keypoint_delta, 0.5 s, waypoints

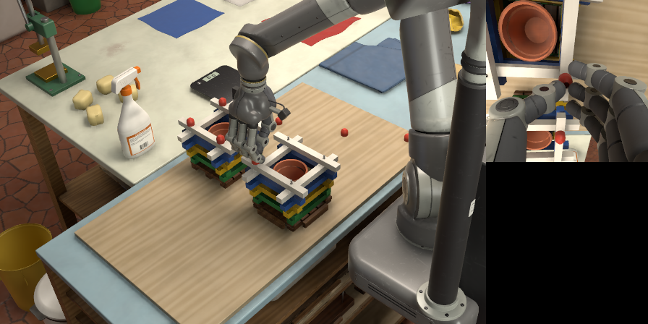R -60 1035 1283, -6 100 -6, -69 -8 -72, 3, tips 0 -14 175, 30 10 178, 0 12 178, -30 10 178. Base. Camera 1244, -6 64 77, 100 9 0

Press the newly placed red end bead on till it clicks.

R501506500497500497503501503t500518493i500488497m500490497r500488497 B500500500
